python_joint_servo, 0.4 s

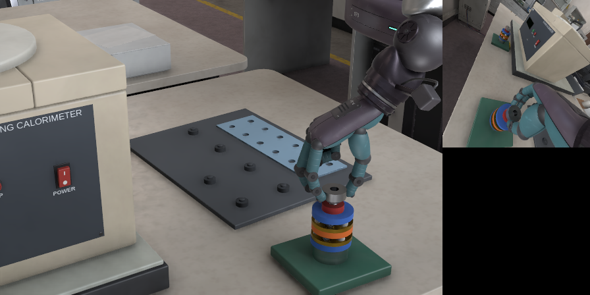R joints -58 54 -10 85 -46 40 110, 497 373 132, 1 1 -100, 93 -37 0, 28, tips 15 23 124, 24 66 125, 6 66 125, -10 41 58, -21 39 53. Torso joints 727. Base. Camera 1063 1104 631, -42 -80 -43, -88 47 -1
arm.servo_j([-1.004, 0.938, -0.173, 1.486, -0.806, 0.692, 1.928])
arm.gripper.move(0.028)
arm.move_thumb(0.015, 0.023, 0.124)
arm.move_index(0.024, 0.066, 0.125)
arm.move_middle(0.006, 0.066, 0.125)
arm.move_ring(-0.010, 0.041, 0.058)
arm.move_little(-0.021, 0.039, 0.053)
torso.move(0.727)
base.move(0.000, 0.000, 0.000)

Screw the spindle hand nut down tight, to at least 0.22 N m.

arm.servo_j([-0.956, 1.199, -0.182, 0.923, -0.318, 1.459, 2.368])
arm.gripper.move(0.013)
arm.move_thumb(0.017, 0.038, 0.121)
arm.move_index(0.023, 0.060, 0.123)
arm.move_middle(0.006, 0.062, 0.123)
arm.move_ring(-0.011, 0.042, 0.056)
arm.move_little(-0.021, 0.040, 0.051)
